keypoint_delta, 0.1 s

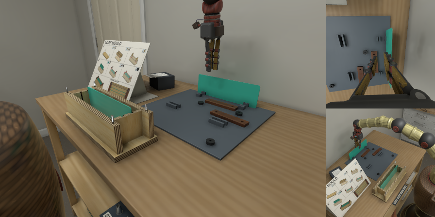R 208 156 819, 9 99 9, 72 -13 68, 22. Base. Camera 325, -1 40 92, 100 1 0

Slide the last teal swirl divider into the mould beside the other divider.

R530502522506500502506498502 B500500500
